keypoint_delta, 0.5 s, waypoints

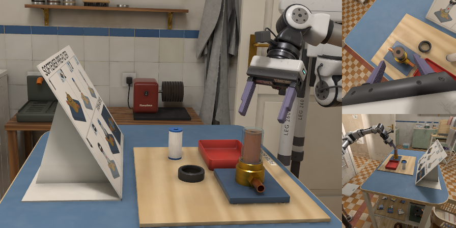R 197 204 846, -35 82 -46, -81 -1 59, 76. Base. Camera 371, 1 24 97, 100 -3 0

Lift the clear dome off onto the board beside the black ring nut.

R472566462505500498497500502 B500500500
